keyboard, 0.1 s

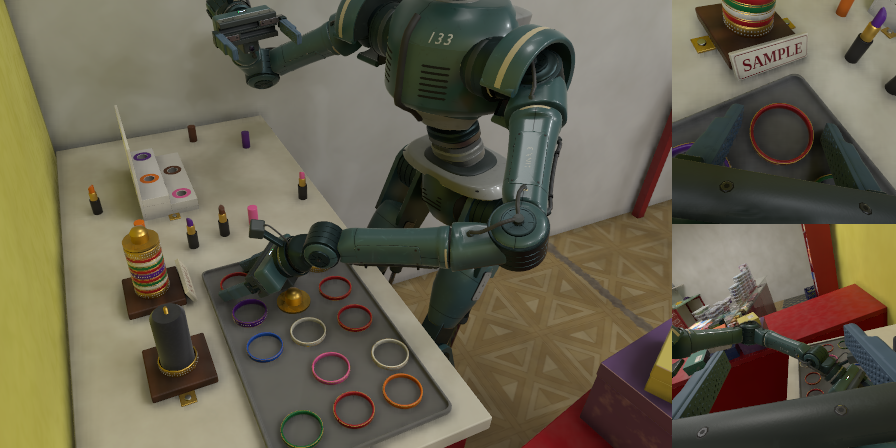R -124 321 982, 47 7 -88, -88 8 -47, 110. L -179 682 766, -77 58 25, 31 0 95, 75. Base. Camera 703, 0 59 81, 100 0 0

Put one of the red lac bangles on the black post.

L> s1 x19
